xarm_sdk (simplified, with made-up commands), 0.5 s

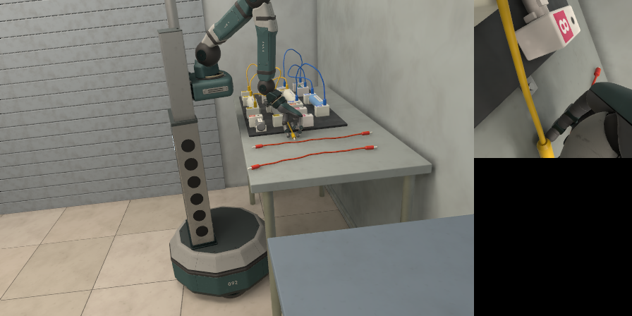R 347 -268 818, -15 -37 -92, 98 -20 -9, 13, tips 15 27 125, 15 67 125, 7 43 74. Base. Camera -178 -1699 1371, 17 91 -39, 97 -22 -10
arm.set_servo_cartesian([346.9, -267.8, 817.7, -174.6, 23.0, 80.8])
arm.set_gripper_position(119)
arm.move_thumb(15.2, 26.6, 124.7)
arm.move_index(15.1, 67.2, 125.5)
arm.move_middle(6.5, 43.1, 73.9)
base.move(0.0, 0.0, 0.0)

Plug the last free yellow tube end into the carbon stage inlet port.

arm.set_servo_cartesian([347.0, -267.6, 817.8, -174.7, 23.0, 80.8])
arm.set_gripper_position(0)
arm.move_thumb(15.3, 36.9, 124.8)
arm.move_index(16.3, 57.0, 125.6)
arm.move_middle(6.5, 43.1, 73.6)
